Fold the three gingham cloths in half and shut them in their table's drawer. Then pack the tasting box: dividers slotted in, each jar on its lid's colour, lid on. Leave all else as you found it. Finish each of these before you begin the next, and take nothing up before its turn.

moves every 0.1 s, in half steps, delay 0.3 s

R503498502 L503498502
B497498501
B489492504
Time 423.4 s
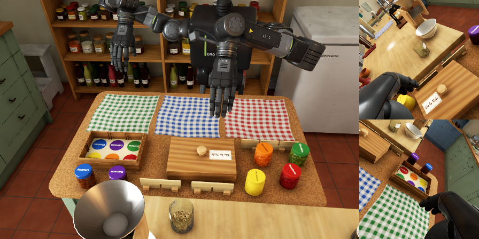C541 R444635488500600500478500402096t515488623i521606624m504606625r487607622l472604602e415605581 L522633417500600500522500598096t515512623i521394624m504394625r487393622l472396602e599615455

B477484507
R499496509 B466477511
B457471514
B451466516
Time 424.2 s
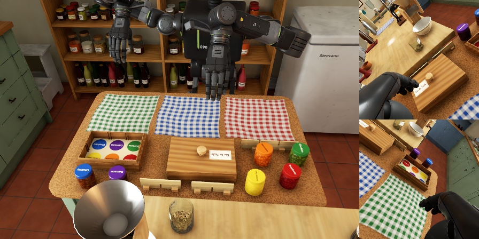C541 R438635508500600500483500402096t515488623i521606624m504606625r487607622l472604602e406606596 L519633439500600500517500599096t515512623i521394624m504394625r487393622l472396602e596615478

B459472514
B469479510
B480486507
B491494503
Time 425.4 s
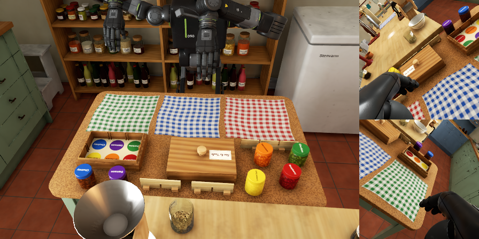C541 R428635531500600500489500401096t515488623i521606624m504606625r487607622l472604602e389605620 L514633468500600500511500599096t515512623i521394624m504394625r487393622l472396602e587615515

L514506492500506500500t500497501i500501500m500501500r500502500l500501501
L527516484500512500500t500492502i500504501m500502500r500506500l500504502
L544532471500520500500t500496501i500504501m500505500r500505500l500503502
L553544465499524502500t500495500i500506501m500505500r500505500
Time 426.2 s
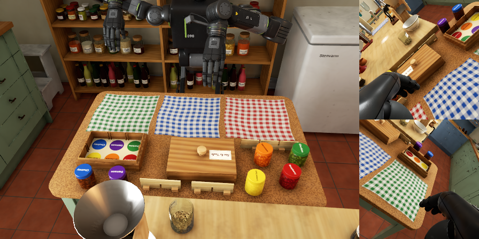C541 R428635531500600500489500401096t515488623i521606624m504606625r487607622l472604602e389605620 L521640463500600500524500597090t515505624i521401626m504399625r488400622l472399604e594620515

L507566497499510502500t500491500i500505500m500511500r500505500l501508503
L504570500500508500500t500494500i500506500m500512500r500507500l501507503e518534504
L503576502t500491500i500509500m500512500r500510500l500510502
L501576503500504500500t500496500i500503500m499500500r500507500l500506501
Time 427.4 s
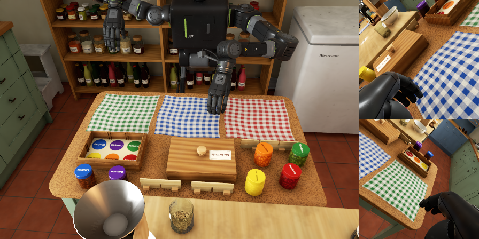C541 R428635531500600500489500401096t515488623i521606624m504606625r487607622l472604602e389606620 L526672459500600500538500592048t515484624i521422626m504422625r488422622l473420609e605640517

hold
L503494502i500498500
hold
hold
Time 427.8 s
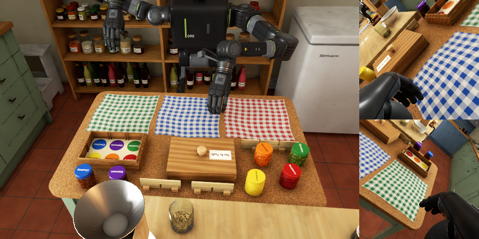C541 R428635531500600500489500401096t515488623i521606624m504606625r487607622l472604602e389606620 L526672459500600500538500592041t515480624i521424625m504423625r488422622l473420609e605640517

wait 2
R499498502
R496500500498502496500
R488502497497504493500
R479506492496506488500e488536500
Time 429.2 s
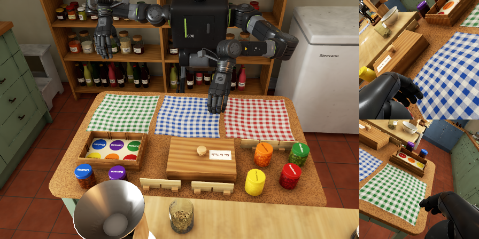C541 R421642524519598495481499402096t515488623i521606624m504606625r487607622l472604602e384623617 L526671459500600500538500592045t515483624i521423625m504423625r488422622l473420609e605640518

R556542422502488489500e507560398
R573532421501484494500e516546387 L502496501
R586526422502482501500e524526386
R596520426502480508500e531510383
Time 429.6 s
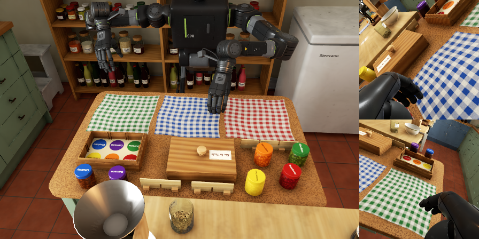C541 R425651512531595496484501401096t515488623i521606624m504606625r487607622l472604602e382638604 L526671459500600500538500592045t515483624i521423625m504423625r488422622l473420609e605640518

R599512432500480514500e537492384
R597506438499482521500e542480392
R593498445498482522500e545470401
R585492454495484523500e546460415
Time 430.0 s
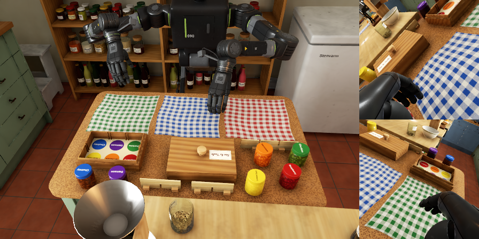C541 R439655499531595501494503400096t515488623i521606624m504606625r487607622l472604602e387644582 L526671459500600500538500592045t515483624i521423625m504423625r488422622l473420609e605639518

R575494462494486525500e543458428
R561492470494490525500e539460442
R550490477493492522500e538464451
R538490484494494517500e529470464
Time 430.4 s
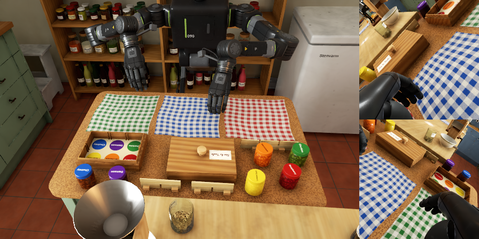C541 R458656487516599504507502400096t515488623i521606624m504606625r487607622l472604602e395639563 L526671459500600500538500592045t515483624i521423625m504423625r488422622l473420609e605640518

R525492490497496512500e518478478
R512496496499498506500
R506496499
hold
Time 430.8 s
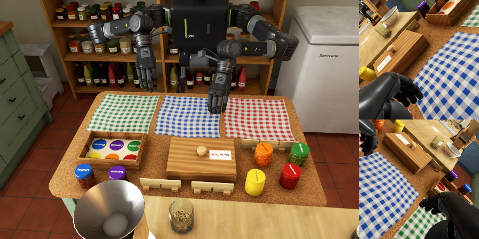C541 R466655482502600500512500401096t515488623i521606624m504606625r487607622l472604602e402632553 L527671459500600500538500592045t515483624i521423625m504423625r488422622l473420609e605640518

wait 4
R500496504
R501496506
hold
hold
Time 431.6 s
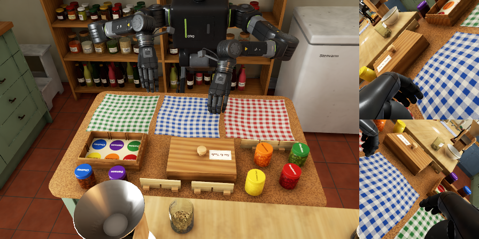C541 R467655482500600500513500401096t515488623i521606624m504606625r487607622l472604602e403630552 L527671459500600500538500592045t515483624i521423625m504423625r488422622l473420609e605640518

R502496501
hold
R503498499t500501500i500499500r500498500l500499501
R505500492t500506502i500497501m500498500 L499498502
R512504481t500503501i500497501m500496500r500497500l500498501
R516510470t500503501i500496501m500495500r500496500l500498501 L496498502
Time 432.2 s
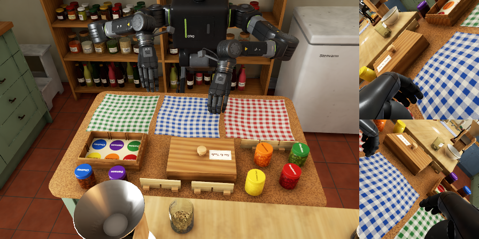C541 R467655482500600500513500401096t515488623i521606624m504606625r487607622l472604602e403630552 L527671459500600500538500592045t515483624i521423625m504423625r488422622l473420609e605640518

R521514463t500505500i500494500m500495500r500495500 L496500502500502500500
R521516463i500495500m500495500r500495500 L496500502
R519518465t500504500i500496500m500495500r500495500l500496502 L497500501
R519520469t500504500i500495500m500495500r500495500l500494503 L499500502
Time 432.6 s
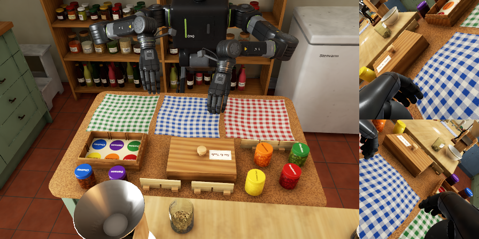C541 R469656478500600500513500401094t515492624i521601626m504602625r488602622l472602604e405631549 L526671459500600500538500592045t515483624i521423625m504423625r488422622l473420609e604640517

R518520471t500505500m500495500r500495500l500504498 L498500503
R513520475i500496500m500495500r500495500 L498502503
R513524480t500507500i500496500m500492500r500495500 L496502502
R511526483t500504500i500495500m500495500r500495500 L497504501
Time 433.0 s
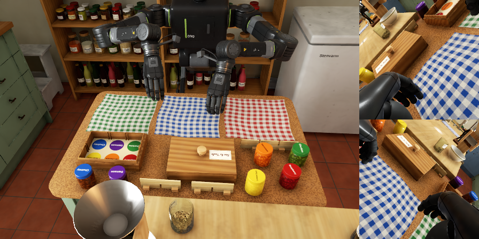C541 R473660471500600501513501401081t515499625i521594626m504596625r488596622l472597606e410632545 L525672459500600500539500592045t515483624i521423625m504423625r488422622l473420609e604640517

R510526485499500502500t500508500i500492500m500492500r500492500 L499502502
R506524490t500504500i500495500m500495500r500495500 L501504503
R504526493t500507500i500495500m500495500r500495500 L501504503
R503528499t500503500i500495500m500495500r500495500 L501506503
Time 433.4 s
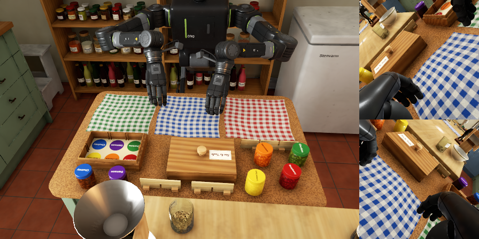C541 R475665467500600500513500401068t515505625i521588625m504588625r488589622l472604602e413635542 L525673459500600500539500592045t515483624i521423625m504423625r488422622l473420609e603640517

R502530501t500503500i500495500m500495500r500495500e499510502 L499508502
R501534503t500503500i500495500m500495500r500495500 L499514502
R499534502 L501516503
R501528503t500503500r500498500 L502516501
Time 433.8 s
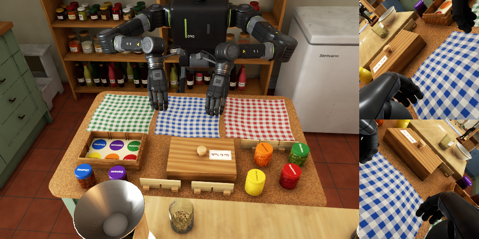C541 R476670465499600500513500401055t515512625i521581625m504581625r488582622l472604602e415637541 L525674459500600500539500592045t515483624i521423625m504423625r488422622l473420609e603641517

R502518501t500503500 L502510501
Rt500504500i500496500m500498500
Rt500499500i500499500m500499500l500499500
Rt500501500i500499500l500495503
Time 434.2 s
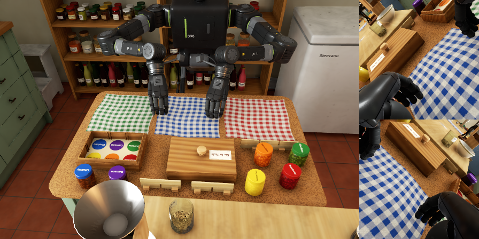C541 R476677465500600500513500401048t515515625i521577626m504577625r488578622l472604602e414639542 L525677459500600500539500592045t515483624i521423625m504423625r488422622l473420609e604643517

Ri500502500m500501500l500478507
Rt500501500l500481506
R499500502l500485503 L501500503
R499502502l501494500 L501502503
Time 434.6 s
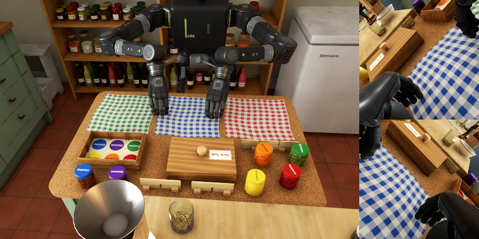C541 R476677465499600500513500401045t515516625i521575626m504576625r488578622l472601604e414640542 L525678459500600500539500592045t515483624i521423625m504423625r488422622l473420609e604643517

R499504502l501496500 L501504503
R501504503 L500504500
R501504503 L500504500
R501506503 L501504503
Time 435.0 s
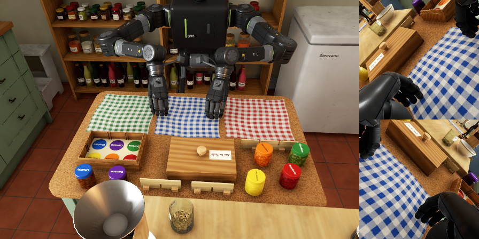C541 R476678465499600500513500401045t515517625i521577626m504577625r488578622l472581609e414640542 L525678459500600500539500592045t515483624i521423625m504423625r488422622l473420609e604643517

R501506503 L501504503
R501504503 L501506503
R501504503 L501506503
R499504502 L501506503
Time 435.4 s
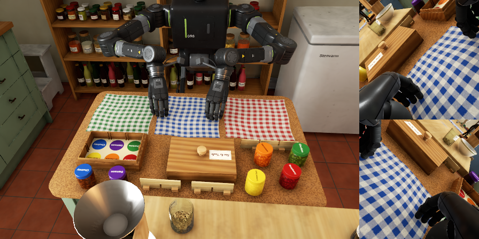C541 R476679465499600500513500401045t515517625i521577626m504577625r488578622l473580609e414641542 L525679459500600500539500592045t515483624i521423625m504423625r488422622l473420609e604644518

R499506502 L501504503
R499504502 L502504501
R501504503 L502504501
R502504501 L502504501
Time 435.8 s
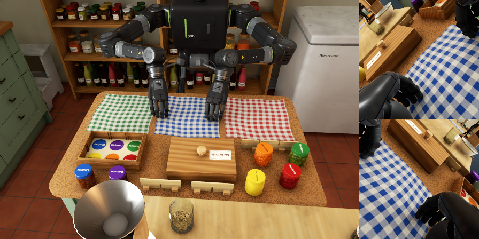C541 R476681465500600500513500401045t515517625i521577626m504577625r488578622l473580609e414642542 L525681459500600500539500592045t515483624i521423625m504423625r488422622l473420609e604645518

hold
R501498503 L502498501
R501498503 L500498500500500500500
hold
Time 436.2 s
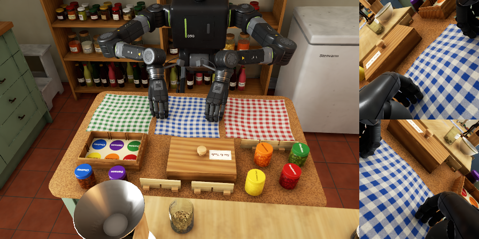C541 R476682465500600500513500401045t515517625i521577626m504577625r488578622l473580609e414642542 L525681459500600500539500592045t515483624i521423625m504423625r488422622l473420609e604645518

L501498503
L501498503
Rt500499500
hold
L501500503
R502502501 L501502503t499500500
hold
R501504503 L501504503
hold
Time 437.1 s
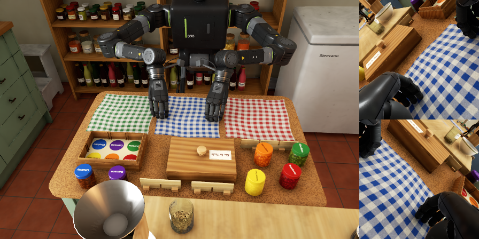C541 R476682465499600500513500401045t515517624i521577626m504577625r488578622l473580609e414642542 L525681459500600500539500592045t515483624i521423625m504423625r488422622l473420609e604645518

R499506502t501500500i500499500m500499500r500499500l500499500 L500506500t500499500i500501500m500501500r500501500l500501500
Rt501504500i500497500r500494500l500494500 Lt500495500i500502500r500506500l500506500
Rt501512498i500494499m500497499 Lt501488498i500506499m500503499
Rt501519496i500490498m500495499r500495500l500495500 Lt501480496i500509498m500505499
Rt502519496m500494499r500497500 Lt502479496i500509499r500502500l500502500
Rt502520495i500491498m500494499r500497500l500497500 Lt502480495i500510498m500506499r500503500l500503500
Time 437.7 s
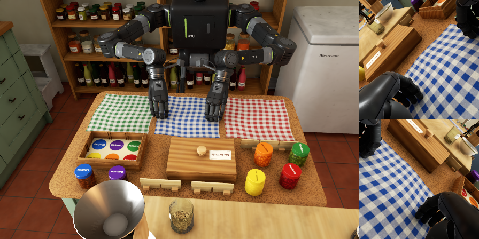C541 R476682465500600500513500401045t515517624i521576626m504577625r488576622l473578609e414643542 L524681459500600500539500592045t515483624i521424625m504424625r488424622l473422609e604645518

R501504503t501509498i500494499m500494499r500496500l500496500 L502504504t501491498i500507499m500506500r500505500l500505500
R500504504500500500500t500503500m500495500r500496500l500496500 Lt500497500m500505500r500505500l500505500
Rt498485505i500506503m500503502r499500500l500501500 L503504507t499504502i500501501r500504500l500504500
Rt498489504i500506502m500501501r500499500l500499500 Lt499505502m500505500r500504500l500504500
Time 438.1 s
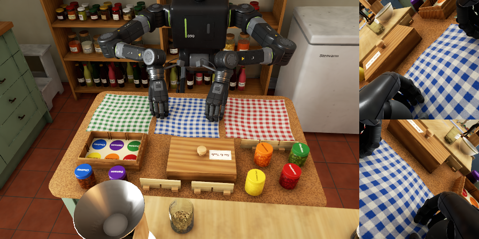C541 R476682465500600500513500401018t516536620i521566623m504572624r488570622l472572609e414643542 L524682458500600500539501592017t517462620i521433624m504428624r488429622l472427609e604645518

R500506504t499490503m500501501 L502506504t499505502
Ri500501501m500496501r500499500l500499500 Lt500499500i500502500m500507500
L502508504r500502500l500502500
Lt500499500
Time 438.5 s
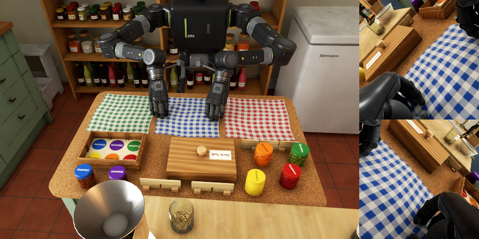C541 R476682465500600499513499401022t515533623i521565625m504573625r487568622l472570609e414643542 L524682459500600499539501592014t516462621i521437624m504429625r488435622l472433609e604646518

Rt500499501m500499500r500497500l500497500 Lt499502501i500499500r500502500l500502500
Rt500506499i500496499m500498499l500496500 Lt499505502i500498501m500505500
R500506504t501512497i500493498m500496499r500497500
R500506504t502518494i500489497m500493498 L501508506t500498500i500501500m500506499
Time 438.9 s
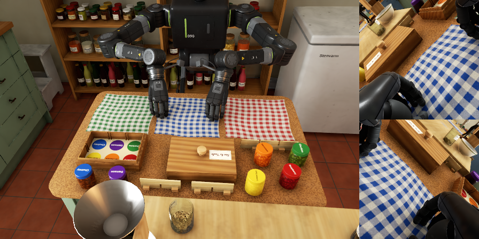C541 R476682465500600499513499401023t515531623i521565625m504571625r487567622l472569609e414643542 L524681458500600499539502592012t516462621i521439624m504430625r488438622l472436609e604646518

Rt502517493r500499500 L502508504t501493498i500504499m501508499r500501500l500501500
Rt502516493i500491497m500491498r500498500l500498500 Lt501486495i500508498m501510498
Rt501512495 L503506507t502484493i500509497m501511497r500502500l500501500
Rt501511495i499492497m500492498r500498500 Lt502483492i500510496m500512496l500501500
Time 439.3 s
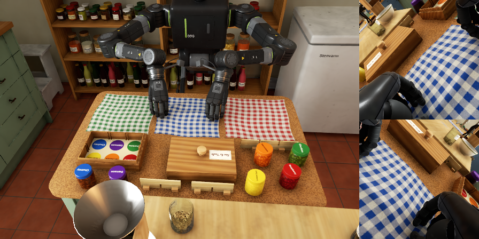C541 R476682465500600499513499401008t516541621i521559624m504571625r487564622l472565609e414643542 L524681458500600498539502592017t515465623i521437625m504430626r488439622l472437609e604646518

R500504504t501511495i499490497m500493499r500498500l500498500 Lt502488495m500509498r500502500l500502500
R501498503500500500500m500494499r500497500l500498500 L501498503500500500500t499515506i500496502m499498502r500498500l500499500
R500498500t502511495i500489496m500496499l500497500 Lt499512505r500501500l500501500
Rt502512494i500488495m500496499r500497500 Lt500499500i499504499m500500501r500502500l500502500
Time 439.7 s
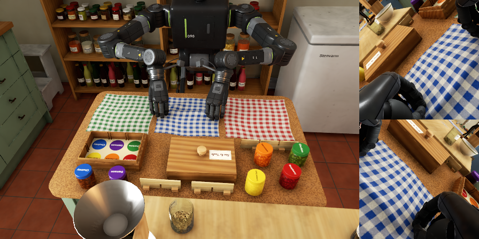C541 R476682465500600499513499401000t516549618i521557623m504565623r487562622l472564609e414643542 L524682459500600499539501592000t516452618i521443623m505440623r488441622l472438609e604646518

Rm500496499l501498500 Lt502480492i499509497m500505499r500503500l500503500
Rt502512494i499488495l501498500 L500500500t503478490i499511496m501506498
Rt502510495i499489496r500499500 Lt499513504i500495502m500498501r500497500l500497500
Rt502510496l500499500 Lt500511505i501497502m500499502r500503500l500503500
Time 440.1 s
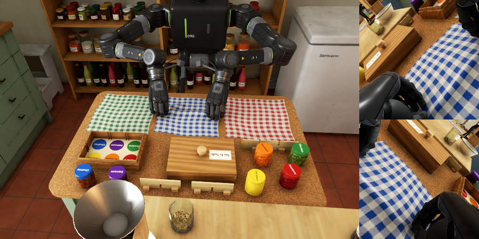C541 R476682465500600499513499401000t516550618i521557624m504561623r487559622l472561609e414643542 L525682459500600499539501592003t516460622i521442624m504440624r488441622l472439609e604646518

Rt502513494i499487496m500496499 Lt500507504i501500502m500501502r500505500l500505500
Rt502514493i498487495r500499500 Lt500499501i500501501r500505500
Rt502515493i498486495m500495499l500499500 Lt500497501i500503501m500504501r500505500l501506500
Rr500498500l500498500 Lt500496500i500504500m500505500r500505500l501506500
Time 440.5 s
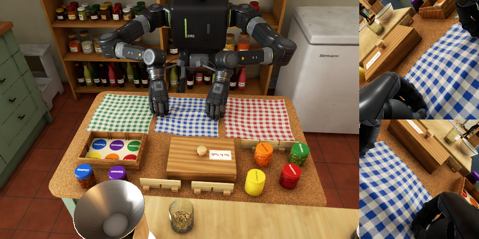C541 R476682465500600499513499401000t516550619i522557624m504560623r487557622l473559609e414643542 L525682459500600499539501592002t515460623i521443624m504442624r488442622l472440609e604646518

Rt503515492i500485494 Lt500495500i500505500m500505500r500505500
Rt503516492i500484494m500495498r500498500l500498500 Lt500495500i500506499m500501499r500504500
Lt500495500i500506499m500500499
Rm500494498 Lt501494497m500504498
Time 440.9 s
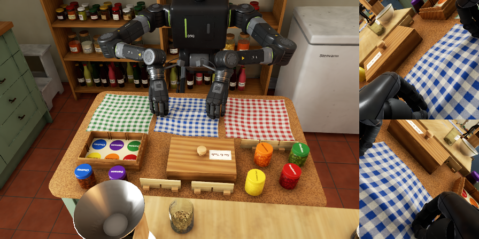C541 R476682465500600499513499401000t515550620i520557625m504559624r487556622l472558609e414643542 L524681458500600499539501592000t515459625i521446626m504445626r488449622l472448610e604645518

Rt503517491r500499500l500499500 Lt502481492i499512495m500508497
Ri497485493 Lt504470486i498519492m500511496
Rm501494498r500499500 Lt505467484i497519491m501510496
hold
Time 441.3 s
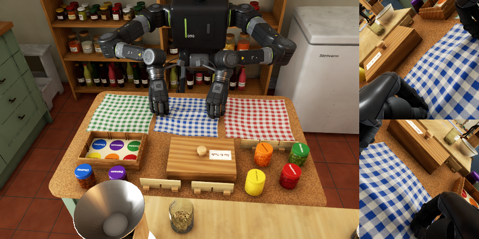C541 R476682465500600499513499401000t516550620i523555625m504558624r487554622l472556609e414643542 L524681459500600499539501592000t514456625i522448626m504446625r488453622l473451609e604645518

R501498503i497485494 L503498499
R501494503 L501496503
R500490504 L499490502
R498484503i499484493l500499500 L499484502
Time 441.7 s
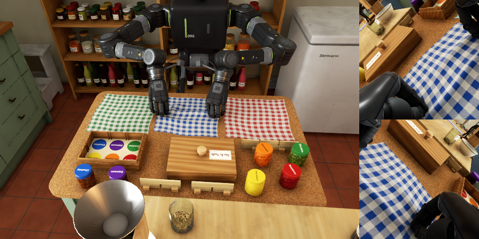C541 R476682465500600499513499401000t515551620i523555625m504558624r487553622l472555609e414643542 L524681459500600499539501592000t513452624i522450626m505449625r488453622l473451609e604645518

R499480502t505518491m500494498r500499500 L501478503
R501476503i499484493 L501476503
R502476501 L501476503
R502478501 L500480500
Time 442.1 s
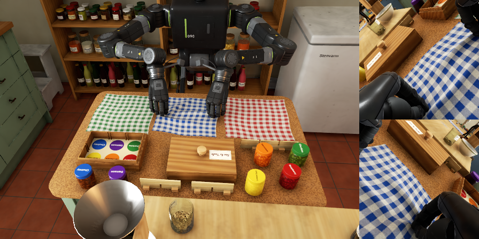C541 R476681465500600499513499401000t514551620i521555625m504557624r487553622l472555609e414642542 L524680458500600499539501592000t514452624i522450626m505448626r488453622l473451609e604645518

R500484500t505518490l500499500 L501486503t502499499i498503499m499503499r500496500l500497500
R501492503 Lt501502499i499501499m499501499
L501496503t500504499i499500500m499501500
Li501500500m499500500
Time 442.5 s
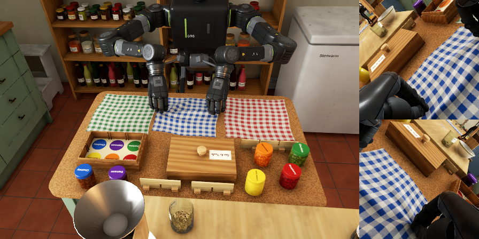C541 R476677465500600499513499401000t513551620i521554625m504557624r487552622l472554609e414641542 L524676459500600499539501592000t514452624i522450626m505448626r488453622l473451609e603643517

Lt501499499i501500500
Lt501496499m500501500
Lt501497499i500499500m500500499l500499500
L500498500t501499500i500496501m500499500r500499500l500498500
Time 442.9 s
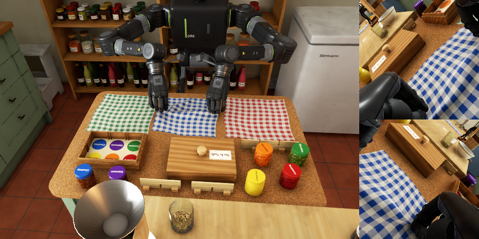C541 R476676465500600499513499401000t513551620i521554625m504557624r487552622l472553609e414640542 L524676459500600499539501592000t513458623i522450626m503449625r488449622l473448609e603643517

L498498499t501507500i501492501m500494500r500494500l500495500
L495498497497500501500t501508501i501494501r500495500l500494500
L495498497t501507500i501494501m500495500r500495500l500494500
L495498497t500505500i500490500m500496500r500495500l500495500
L497498498t501504500i500492500m501496500r500495500l500496500
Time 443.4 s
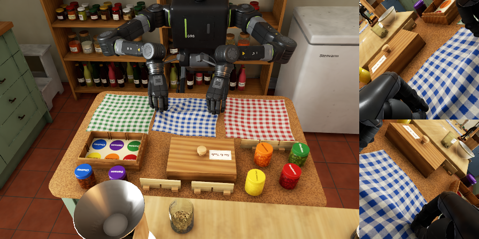C541 R476676465500600499513499401000t513551620i521554625m504557624r487552622l472553609e414640542 L524676458500600499539501592000t513460623i522449626m503446625r488446622l473444609e603643517

L495498497499500502500t501504500i499492499m501495500r500495500l500495500
L497498498t501503500i499494499r500496500
L497498498t501504501i499494500m500495500r500495500l500495500
L498498499497500501500t501504501i499495500m500495500r500495500l500495500
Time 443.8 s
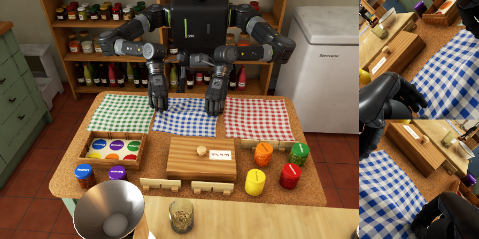C541 R476676465500600499513499401000t513551620i521554625m504557624r487552622l472553609e414640542 L523676457500600498539502592011t514467624i522441626m504440625r488440622l473438609e602643517

L498498499t500505501i500495500m500495500r500495500l500495500
L498498499t500505500i500495500m500495500r500495500l500495500
Lt500505500i500495500m500496500r500496500
Lm500497500r500497500l500497500
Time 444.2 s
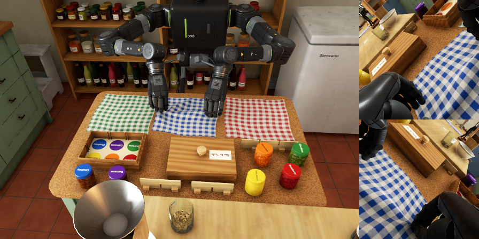C541 R476676465500600499513499401000t513551620i521554625m504557624r487552622l472553609e414640542 L522676456499600497539503592022t515472624i521434626m504434625r488434622l473432609e602643517

Lt500506500i500494500m500494500r500494500l500494500
hold
hold
hold
